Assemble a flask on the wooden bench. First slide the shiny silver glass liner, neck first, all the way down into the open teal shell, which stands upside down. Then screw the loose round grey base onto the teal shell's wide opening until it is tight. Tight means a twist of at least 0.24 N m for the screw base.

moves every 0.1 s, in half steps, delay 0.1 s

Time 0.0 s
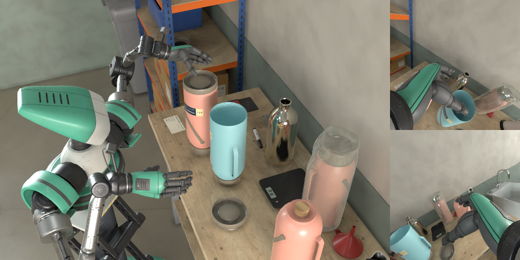C543 R473740466552548570585480451096t515488623i521606624m504606625r487607622l472604602e400795409 L497733595573551454450493413096t515512623i521394624m504394625r487393622l472396602e410766643

hold
R500494500e488490492 L500494500
R497480501e471462485 L497480501e501484503
R497464501e462440481 L497464501e501468503
R497452501e465430485 L497452501e505456504
R498448499e472430489 L498450499e508452502
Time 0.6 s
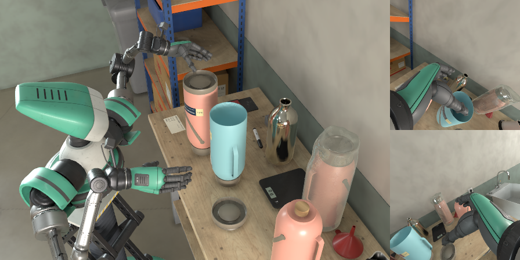C543 R473733467552548570585480451096t515488623i521606624m504606625r487607622l472604602e394784406 L497726596573551454450493414096t515512623i521394624m504394625r487393622l472396602e411760644

R500452500e477438493 L501452498e506454502
R503462499e481450494 L503460499e503460503
R503464499e482454496 L503464499e501462503
R501462498e482450496 L503462499e501460503
R500462500e483450495 L500462500e499460502
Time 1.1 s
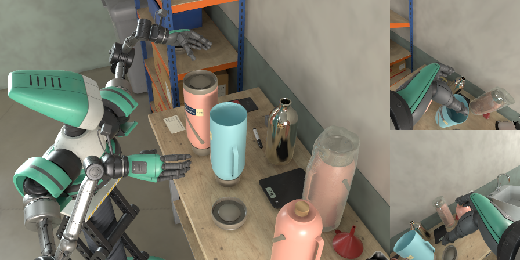C543 R473721466552548570585480451096t515488623i521606624m504606625r487607622l472604602e389769404 L497714595573551454450493413096t515512623i521394624m504394625r487393622l472396602e412748644

R500470500e481456494 L500470500e495466503
R500486500e483472495 L500486500e493480502
Le496494501
hold
hold
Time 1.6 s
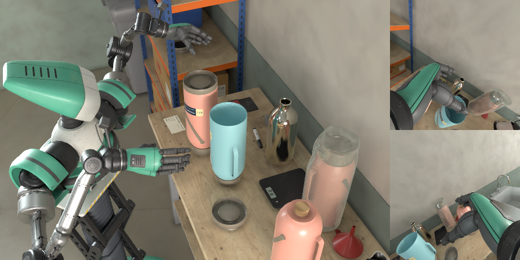C543 R473717466552548570585480451096t515488623i521606624m504606625r487607622l472604602e385762403 L497711595573551454450494413096t515512623i521394624m504394625r487393622l472396602e411743645

hold
hold
R500498500
Li501500500m501500500r500516501l500505502
Li502500500r500543492l502529507
Lm502500500r502563465l506558492
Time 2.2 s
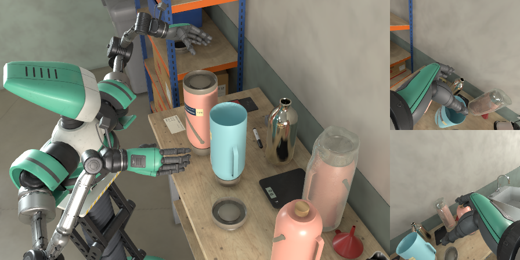C543 R473717466552548570585480451096t515488623i521606624m504606625r487607622l472604602e386762403 L497711595573551454450493413096t515512623i522395624m505394625r487411622l472404606e412743645

Li502500500r503549448l507559464
Lr503524456l505535455
Lr501504479l501509468
Ll500499486
Lr500499496l501499494
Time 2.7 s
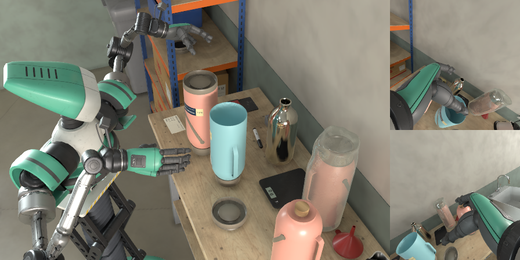C543 R473717466552548570585480451096t515488623i521606624m504606625r487607622l472604602e386762403 L497711595573551454450493413096t515512623i524395624m506394625r490460570l478461565e412743645

Rt500498499i500503498m500501499
Rt500491496i500511495m500507497r500504498l500501499 Ll500500498
Rt500483491i500519488m500515491r500509495l499507495 Lr500500499
Rt500480486i500521486m500517489r500518488l499511492
Rt500484488i500516487m500516487r500519486l498519484
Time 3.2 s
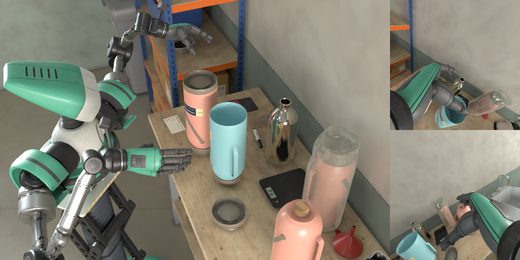C543 R473717466552548570585480451096t515476617i521618618m504616620r487613619l472606601e386762403 L497711595573551454450493413096t515512623i524395624m506394625r490460566l479461560e412743645

Rt499491491i500508492m500511491r500514489
Rm500507494r500508493
Rt499499498i500501498l499504495
Rt501500499m500501499l499504495
Rl499503496 L502498501
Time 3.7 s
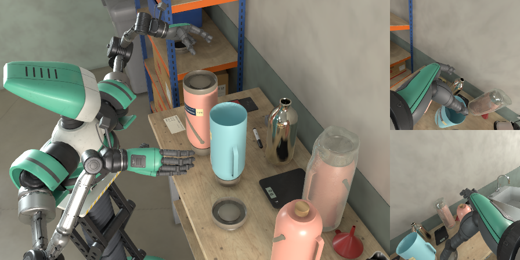C543 R473717466552548570585480451096t514464606i521630607m504631608r487631604l470622587e386762403 L497711595573551454450493413096t515512623i524395624m506394625r490460566l479461560e412743645

L506494502503502497500
L513488506508504494500
L522484511512504489500
L531480516517506487500
L537474522523506482500e512510502
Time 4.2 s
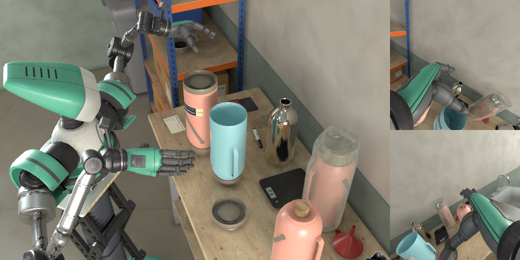C543 R473717466552548570585480451096t515464606i521630607m504631608r487631604l470623586e386762403 L502707598575550456447505415096t515512623i524395624m506394625r490460566l479461560e412744645

L544470527529506480500e513514504
L549468530537506476500e512512502
L551466537544504474500e512516502
L554464540553502473500e512514502
L557466544561500473500e514516502
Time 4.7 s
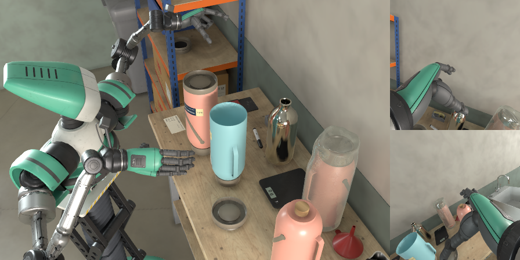C543 R473717466552548570585480451096t515464606i521630607m504631608r487631604l470623586e386762403 L516699608583547471449547428096t515512623i524395624m506394625r490460566l479461560e416747645

L559468546572496473500e516516501
L559472546580492473500e516518501
L557478544590488474500e517516499
L557484537600484477500e519520500
L559492527609480480500e523520499
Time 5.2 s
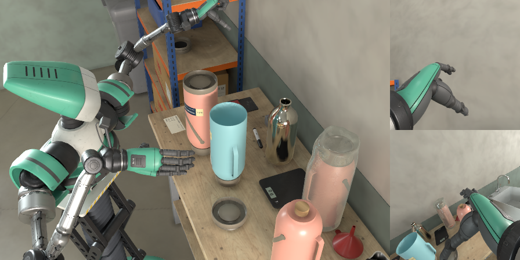C543 R473717466552548570585480451096t515464606i521630607m504631608r487631604l470624585e386762403 L532692621593535513467593484096t515512623i524395624m506394625r490460566l479461560e421751645

L558502516617476481500e523520499
L558514504623474483500e526518498
L558526489629474485500e526516498
L552532483631470485500e524516497
Re504504501 L544530480631464483500e525516495
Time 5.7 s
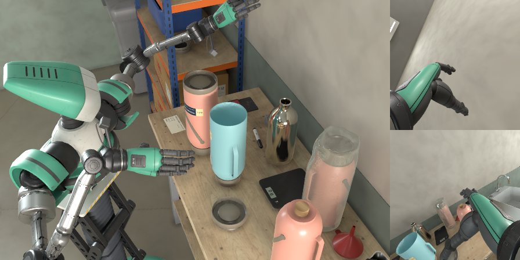C543 R473717466552548570585480451096t515464606i521630607m504631608r487631604l470624585e386762403 L547695623586480547471556577096t515512623i524395624m506394625r490460566l479461560e428756645

Re502504501 L540530479630460481500e527516494
L538532472630462481500e526510491
L538546466630464481500
L540558460630468481500
L541570458629472483500
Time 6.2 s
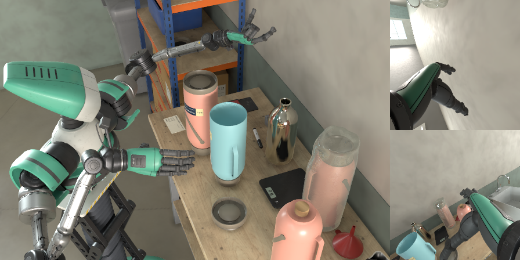C543 R473717466552548570585480451096t515464606i521630607m504631608r487631604l470624585e386763404 L558704613565425508443458571096t515512623i524395624m506394625r490460566l479461560e435760643

L541582458628476486500
L541592465628480488500e520498492
L538602472625486490500e520506492
L536604484618490492500e520504492
L533606496613494496500e517498493
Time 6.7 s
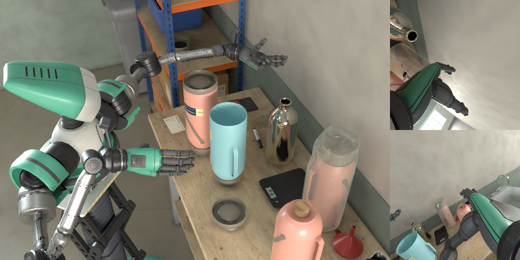C543 R473717466552548570585480451096t515464606i521630607m504631608r487631604l470624585e386763404 L568732601562453436431430484096t515512623i524395624m506394625r490460566l479461560e441761641

L527604507608496499500e517498493
L522598516601500501500e513500494
L517590524591502504500e513500494
L513580531582502505500e513500494
L511570533573502507500e510498495
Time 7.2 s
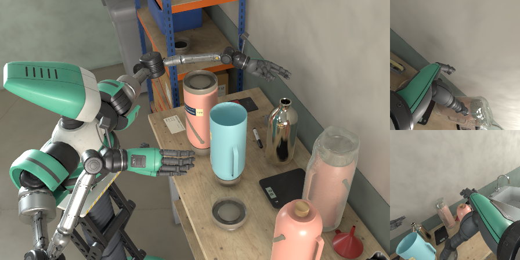C543 R473717466552548570585480451096t515464606i521630607m504631608r487631604l470624585e386763404 L574761606561523424431468435096t515512623i524395624m506394625r490460566l479461560e445760639

L508558534565502508500e510496495
L504548533554502509500e508498496
Re496496499 L501538530544502508500
L500528525534502507500
L501516517524502504500
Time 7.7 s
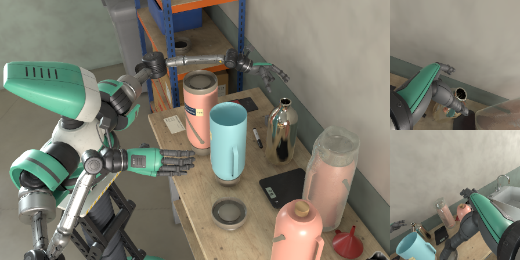C543 R473717466552548570585480451096t515464606i521630607m504631608r487631604l470624585e386762403 L574775616555560443430496429096t515512623i524395624m506394625r490460566l479461560e447759638

L499510510514500502500
hold
hold
hold
L503502497
L512516487
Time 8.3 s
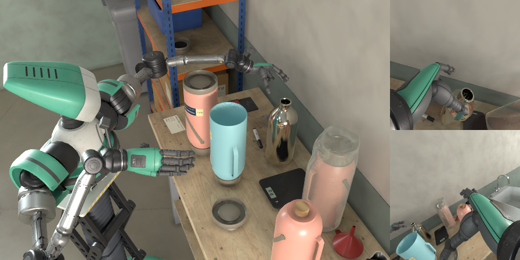C543 R473717466552548570585480451096t515464606i521630607m504631608r487631604l470624585e386762403 L574776617555564447430500428096t515512623i524395624m506394625r490460566l479461560e447759638

L525538474
L535560463498500499500
L538568460
L532564466
Re501500498 L519546479e527482481
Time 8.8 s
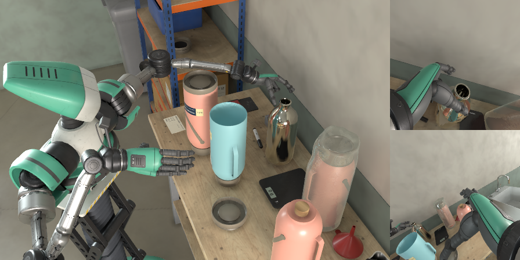C543 R473717466552548570585480451096t515464606i521630607m504631608r487631604l470624585e386762403 L582789609555564446430500429096t515512623i524395624m506394625r490460566l479461560e455755633

L507522490502500501500
L501502498
hold
hold
hold
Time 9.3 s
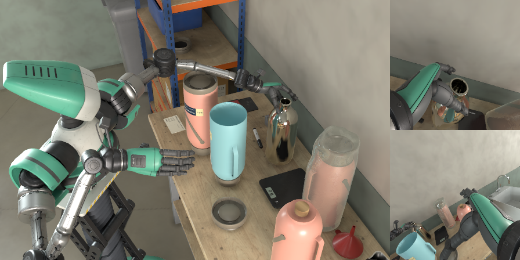C543 R473717466552548570585480451096t515464606i521630607m504631608r487631604l470624585e386762403 L584794607555564446430500429096t515512623i524395624m506394625r490460566l479461560e457753632

hold
R505510504506496508500 Lt500498501i500505501m500502500
R511522512515492518500 Lt500495501i500508501m500505500
R517536520523490526500 Lt500496501
R519546525529486534500 Lt500494501i500505500m500505500
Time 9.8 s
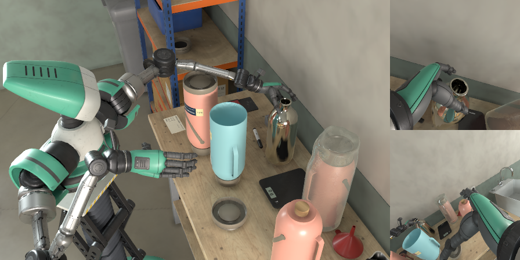C543 R475721469543546578589495454096t515464606i521630607m504631608r487631604l470624585e388764404 L584794607555564447430500429093t515508624i524402625m506398625r490460566l479461560e457753632

R520558536536482545500 Lt500494500i500505500m500505500
R520564544542478553500 Lt500494500i500505500m500505500
R516564549543478556500 Lt500496500i500505500m500505500
R509558551543476556500 Lt500495500i500505500m500505500
R502554553541474557500 Lt500494500i500505500m500505500
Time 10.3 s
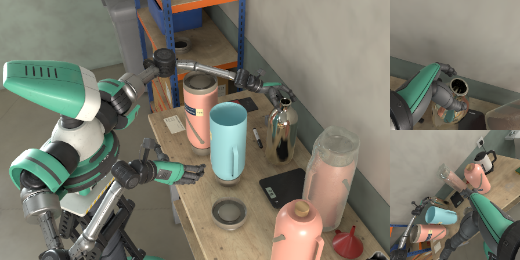C543 R478737482507524597584551481096t515464606i521630607m504631608r487631604l470624585e398771410 L584794607555564447430500429078t515501624i524409625m506405625r490460566l479461560e457753632

R497548554538474558500 Li500505500m500505500
R496542553536474558500 Lt500495500i500505500m500505500
R492538550537472556500 Lt500495500i500505500m500505500
R489532549535472555500 Lt500495500i500505500m500505500
R487526546533470555500 Lt500499500i500505500m500505500
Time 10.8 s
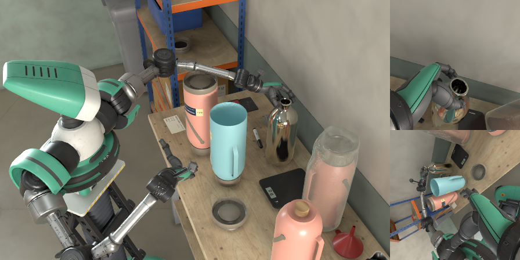C543 R475747496479484597544587523096t515464606i521630607m504631608r487631604l470624585e407781419 L584794607555564447430500429063t515493624i524417625m506413625r490460566l479461560e457753632

R487520542534468553500 Lt500501500i500505500m500505500
R487516540532468552500 Li500505500m500505500
R488512538532466550500 L500500500i500505500m500505500
R489510534533466548500 Li500505500m500505500
R491508529531464548500 Li500505500m500505500
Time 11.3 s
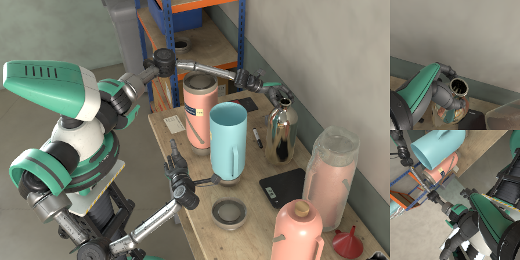C543 R471749506470443577487582556096t515464606i521630607m504631608r487631604l470624585e414791432 L584794607555564447430500429057t515495624i524425625m506420625r490460566l479461560e457753632

R492504525532464546500e518520542 Li500505500m500505500
R495504522532462544500e516518541 Li500505500m500505500
R498506518530462543500e516516541 Li500505500m500505500
R501506517531462541500e514516542 Li500505500m501505500
R504504514532462538500e511520552 Li500505500m501505500
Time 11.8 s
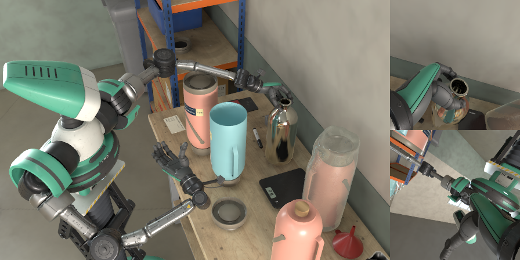C543 R470750511479413545437548561096t515464606i521630607m504631608r487631604l470624585e418796444 L584794607555564447430500429051t515495624i524432625m506428625r490460566l479461560e457753632

R507508511533462536500e508524561 Li500505500m501500500
R508510509533464534500e504524560 Li500505500m500499500
R508510507530470531500e505514544 Lt500497500i500501500m499501500
R507510504524474522500e508502528 Lt501480499i499507497m499509497r500500498l500500499
R506508502518480516500e510494516 Lt502464495i498514494m499516494r500500497l501500497
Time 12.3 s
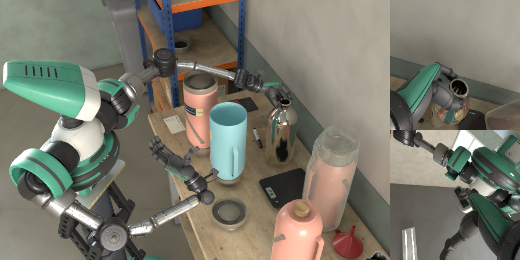C543 R473752512497401515411509545096t515464606i521630607m504631608r487631604l470624585e420800457 L584794607555564447430500429047t515495624i524436626m506429625r490460566l479461560e457753632

R506506502513488511500e508494509 Lt503453489i497520491m499521491
R504504501508494507500 Lt503455490r500500497
Lt503455489i496522492m499523491r500500497l501500497
R497498501
Lr500500497
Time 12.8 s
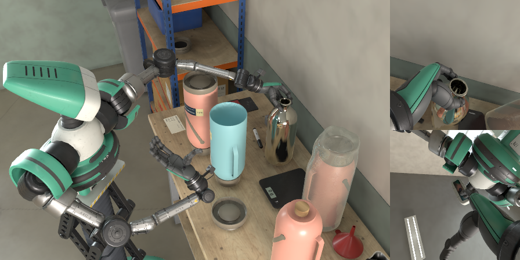C543 R474752512502400508408501540096t515464606i521630607m504631608r487631604l470624585e421800458 L584794607555564447430501429043t514491624i522436625m506430625r491460561l480461555e457753632

R500500500 Li498524491r500500497l500500498
hold
L500500500t505456489r499499497l500499498
L500496500
L500486500
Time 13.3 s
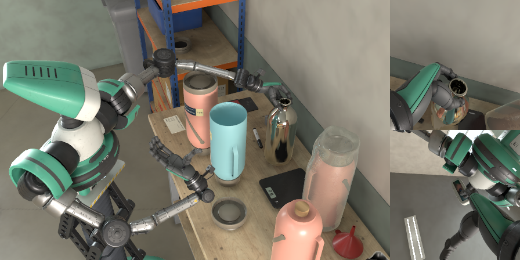C543 R474753512502400508408501540096t515464606i521630607m504631608r487631604l470624585e421800458 L584794607555564447430500429043t515491624i523436626m507431625r490459558l479460552e457753632

L500474500r500499499l500499499
L501456498
L497442497
L494428498i497523490r500499499l500499499
L496418499
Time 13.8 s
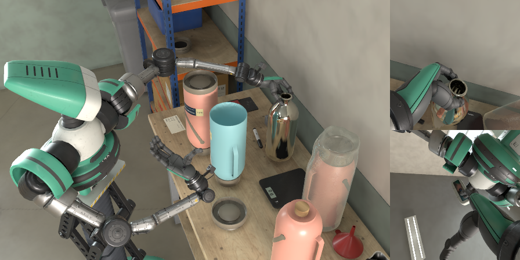C543 R474753512502400508408501540096t515464606i521630607m504631608r487631604l470624585e421800458 L584785607555565447430500429043t514491624i523437626m507431626r490459557l479459551e457753632

L498412499
L498408499t507455489r499499499
L498406499
L496406499
L494404498
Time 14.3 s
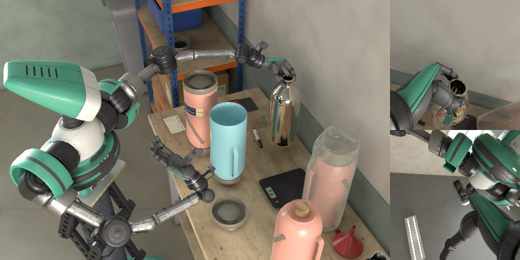C543 R474753512502400508408501540096t515464606i521630607m504631608r487631604l470624585e421800458 L584759607554564446430500429042t514492624i525437626m507431625r490457556l478458551e458748631

L494406498
L492406493500502500500
L488408492500504500500
L483408488501504498500t508455488
L480410485501504498500
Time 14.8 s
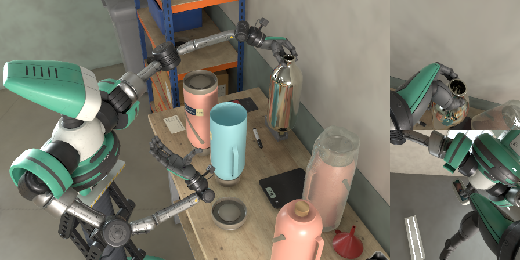C543 R474753512502400508408501540096t515464606i521630607m504631608r487631604l470624585e421800458 L582737606553564445429500430042t514492624i525437626m507431625r489457556l478458551e461743628

L474412481500506500500
L471412478500508500500e503462484
L469412478500508500500e499458483
L469412478500508500500
L469414478500508500500
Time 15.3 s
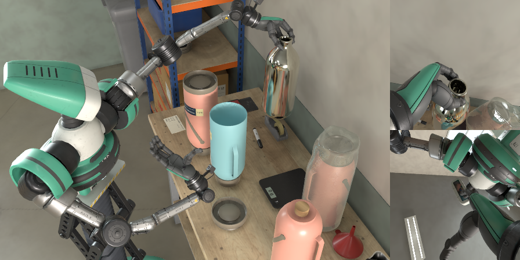C543 R474753512502400508408501540096t515464606i521630607m504631608r487631604l470624585e421800458 L575712600550564442424500435042t517491624i525437626m507432625r489457556l478458551e463731622

L469414478500508500500
L470414476500508500500
L470414476500508500500
L469420473500510500500
L465426472500510500500
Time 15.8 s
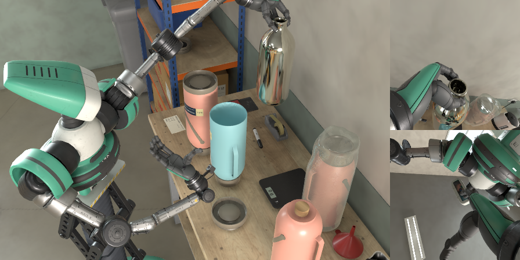C543 R474753512502400508408501540096t515464606i521630607m504631608r487631604l470624585e421800458 L568690593545564438419500442042t517491624i525437626m507432625r489457556l478458551e464719613

L460434468499510502500
L455442463499510502500
L451452457497512501500
L448462454497514501500
L444470453497514501500
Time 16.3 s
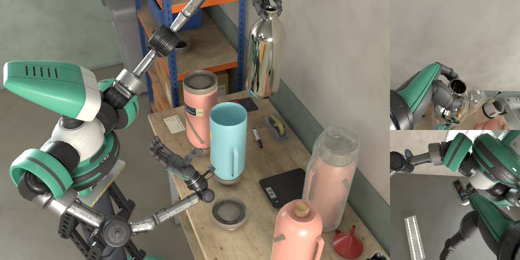C543 R474753512502400508408501540096t515464606i521630607m504631608r487631604l470624585e421800458 L557677584538564433413499450042t517491624i525437626m507432625r489457556l478458551e462712607

L442474450497514501500
L441478449497514503500
L441478448497516503500
L441476448497516503500e489490503
L441476448499516504500t505455488i495524489e488488498
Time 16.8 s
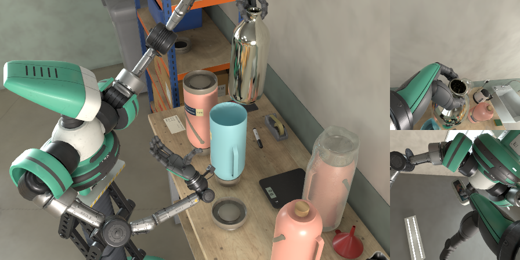C543 R474753512502400508408501540096t515464606i521630607m504631608r487631604l470624585e421800458 L540671568526563427407496463042t516491624i525437626m507431625r489457556l478458551e459711610

L441478448499516504500e490488497
L441478448497516503500
L443476448497516501500
L443476448497514501500
L443476448499514504500
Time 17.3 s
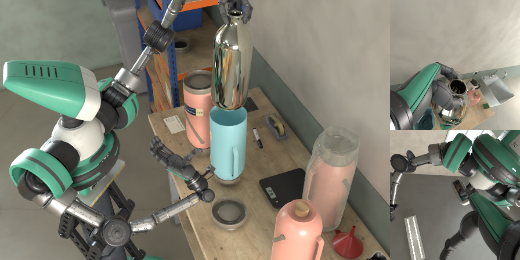C543 R474753512502400508408501540096t515464606i521630607m504631608r487631604l470624585e421799458 L525665553515562423403494477042t515491624i528438625m507431625r489457556l478458551e458708609

L442478446499516504500
L441478448497516503500t508455488
L445480449497514503500
L446482451497514503500
L448486452497514503500
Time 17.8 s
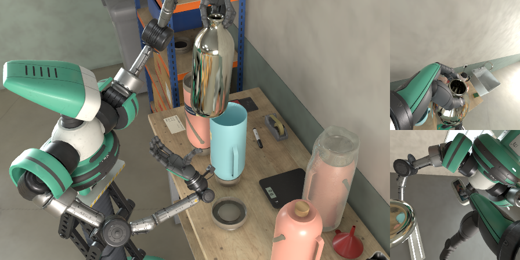C543 R474753512502400508408501540096t515464606i521630607m504631608r487631604l470624585e421799458 L510660539503560420401492491042t516491624i528438625m507432625r489457556l478458551e457705605

L448488454497514501500t508455488i492524489m498520491
L449492454499514502500e492490491
L453494458499514504500e492490491
L453494458497512503500
L455496458497512503500
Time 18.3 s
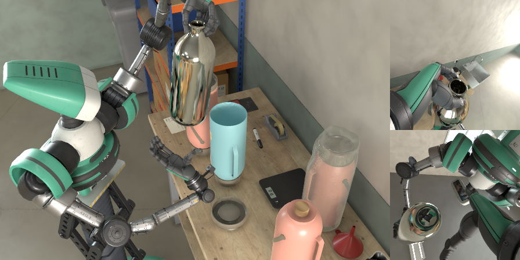C543 R474753512502400508408501540096t515464606i521630607m504631608r487631604l470624585e421799458 L497658527493559420400491502042t517492624i527437625m506432625r489457556l478458551e456703603

L456498459497512501500
L460498462499510502500
L462498467499510504500
L469498473499510504500
L475498479499506502500
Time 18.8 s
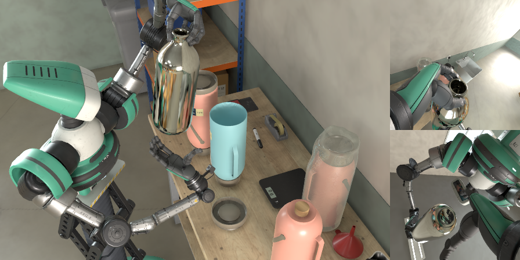C543 R474753512502400508408501540096t515464606i521630607m504631608r487631604l470624585e421799458 L486658516483558420401489513042t517492624i527437625m506432625r489457556l478458551e457702600

L483496486499504502500
L488496492
L493498496499502502500i493526488
hold
hold
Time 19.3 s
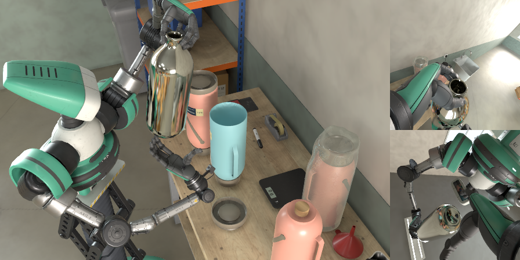C543 R474753512502400508408501540096t515464606i521630607m504631608r487631604l470624585e421799458 L483658513481557420402489515042t516491624i523437626m505433625r489457556l478458551e457701599

Li497525489m500519492
hold
L499496502499500502500
R496496501
R489492501e497498482 Lt505456488i500525490m500517493
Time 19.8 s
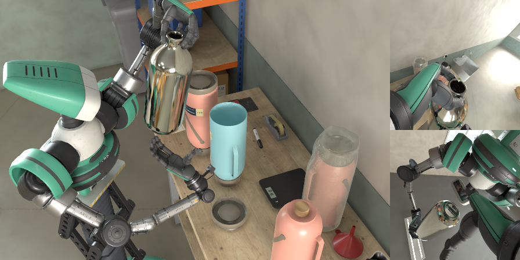C543 R474752512502400508408501540096t515464606i521630607m504631608r487631604l470624585e421800458 L483658513481557420402489516041t517491624i519436625m505434625r489457556l478458551e457701599

R481486500501500504500e493498470
R470478501502502507500e482506463
R465468504501502509500
R465464504501500509500
R472460502502500507500
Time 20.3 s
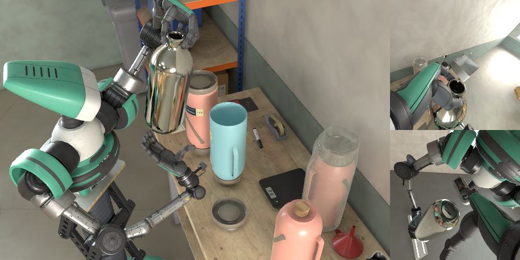C543 R468747512508401507409495541096t515464606i521630607m504631608r487631604l470624585e418801451 L483658513481557420402489516041t514490624i517436625m505434625r489457556l478458551e457701599

R485460501503500505500
R497460501 Lt506457489
R506460502
R508460501
R509464499
